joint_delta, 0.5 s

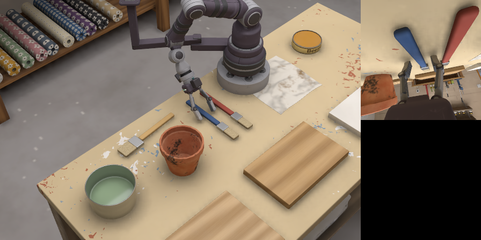R joints 60 60 -20 112 -57 21 78, 176 -120 19, 46 45 -76, -71 71 0, 44. Camera 1229 -109 1102, -68 -6 -73, -5 100 -3

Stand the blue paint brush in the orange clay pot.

R500500500500500500499456
